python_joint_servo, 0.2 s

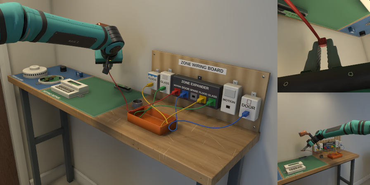R joints 11 6 99 48 49 -71, 832 -22 126, 60 45 -66, -60 80 1, 13. Camera -162 -640 447, 85 39 -36, 43 -91 1
arm.servo_j([0.191, 0.098, 1.721, 0.829, 0.861, -1.236])
arm.gripper.move(0.013)

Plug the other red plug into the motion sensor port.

arm.servo_j([0.217, 0.037, 1.652, 0.687, 0.890, -1.010])
arm.gripper.move(0.000)
